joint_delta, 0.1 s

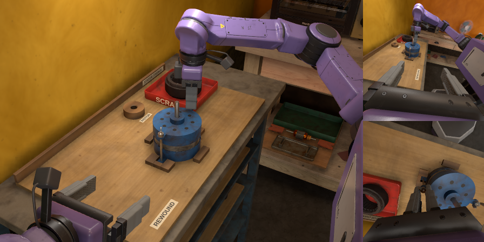R joints 117 57 78 93 62 123 156, 522 -304 113, 0 0 -100, -29 96 0, 16. L joints 143 54 36 95 37 -84 112, 490 159 221, -11 -95 -27, -99 11 3, 94. Torso joints 619. Camera 243 531 682, 28 -76 -58, -93 -35 2

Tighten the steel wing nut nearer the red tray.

R500505501503497503521526 L501500500502499502500500
